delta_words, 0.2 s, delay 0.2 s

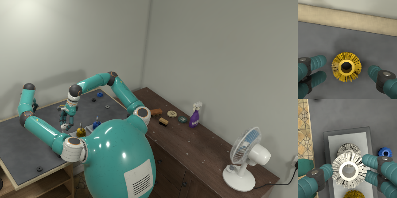R -363 1141 1335, -24 95 -20, -62 1 78, 36, tips 0 -26 145, 12 27 146, -12 28 146. L -673 1272 1582, -18 97 17, 67 0 74, 53, tips 0 35 145, 12 -35 146, -12 -35 146. Base. Camera 1323, 6 56 83, 99 -11 0

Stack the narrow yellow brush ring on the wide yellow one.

R left 11 down 27 near 9 tipaway 0 close 15t500508498i500494499m500493499 L down 23 tipaway 0 close 18t500493500i500507500m500507500 B500500500
